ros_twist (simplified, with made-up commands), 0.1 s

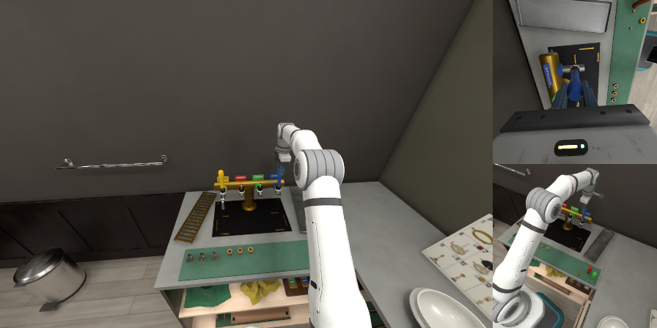R 733 79 319, 0 0 -100, -98 -22 0, 26. Base. Camera 13 162 806, 84 11 -53, 13 -99 0

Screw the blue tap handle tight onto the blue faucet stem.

twist: {linear: {x: 0.000, y: 0.000, z: 0.000}, angular: {x: 0.00, y: 0.03, z: -2.17}}
gripper: {position: 0.000}
cmd_vel: {linear: {x: 0.000, y: 0.000}, angular: {z: 0.00}}
